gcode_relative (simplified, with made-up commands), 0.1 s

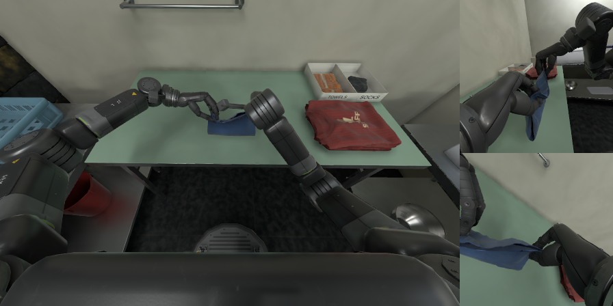R 515 -88 177, 27 -5 -96, 95 -15 28, 0, tips 17 38 126, 23 51 126, 9 51 127, -13 47 121, -28 49 110. L 499 60 177, -33 -61 -72, -46 77 -44, 0, tips 16 -42 123, 22 -56 125, 5 -52 125, -13 -49 122, -27 -51 110. Base. Head 0 54. Camera 84 1 574, 55 0 -83, 0 -100 0

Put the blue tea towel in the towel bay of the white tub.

T1 G91 G1 X6.9 Y0.3 Z4.9 A-0.1 B-0.2 C2.2 S0.0
T2 G91 G1 X-0.4 Y-1.2 Z5.2 A0.2 B0.2 C1.9 S0.0
